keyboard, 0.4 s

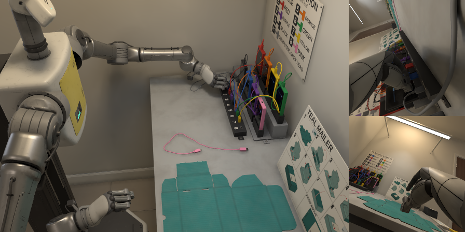R -180 926 661, 82 44 38, 46 -89 2, 9, tips 17 33 122, 18 68 124, 7 47 81, -11 44 71. L 226 963 1360, 94 32 9, -11 4 99, 0, tips 19 -43 121, 20 -59 123, 7 -48 72, -11 -45 64. Base. Camera 1025, -3 65 76, 100 4 0

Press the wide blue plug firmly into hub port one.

R> d2 w1 L> r5 w2 z9 thumb -2 14 1 index -1 -11 2 middle 0 2 6 ring 0 2 7
